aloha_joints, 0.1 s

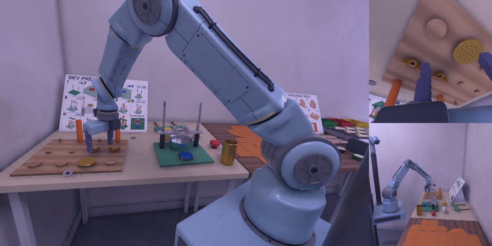R joints -47 45 -31 96 16 53 148, 556 246 77, 4 0 -100, -36 93 -1, 65. Torso joints 450. Base. Camera -34 405 351, 72 -62 -30, -62 -77 10
[-0.818, 0.792, -0.544, 1.667, 0.274, 0.925, 2.577, 0.90, 0.450, 0.000, 0.000, 0.000]

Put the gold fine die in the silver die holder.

[-0.820, 0.863, -0.521, 1.557, 0.264, 0.985, 2.578, 0.90, 0.450, 0.000, 0.000, 0.000]
